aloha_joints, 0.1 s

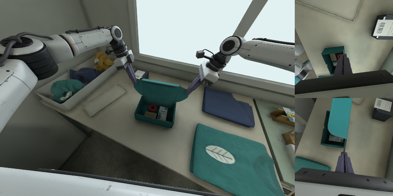R joints 99 38 -104 76 113 -71 -47, 561 -172 187, 3 31 -95, 99 -16 -3, 2. L joints 95 20 -102 46 118 -82 -75, 610 140 188, -7 -30 -95, 99 -15 -2, 2. Torso joints 389. Base. Head 7 49. Camera 148 9 575, 66 8 -75, 12 -99 0
[1.654, 0.344, -1.785, 0.797, 2.067, -1.431, -1.311, 0.02, 1.722, 0.662, -1.821, 1.334, 1.973, -1.241, -0.815, 0.02, 0.389, 0.000, 0.000, 0.000, 0.116, 0.849]

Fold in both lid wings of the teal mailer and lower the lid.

[1.642, 0.255, -1.778, 0.706, 2.064, -1.416, -1.236, 0.00, 1.680, 0.589, -1.790, 1.062, 2.011, -1.333, -1.072, 0.00, 0.389, 0.000, 0.000, -0.001, 0.117, 0.847]
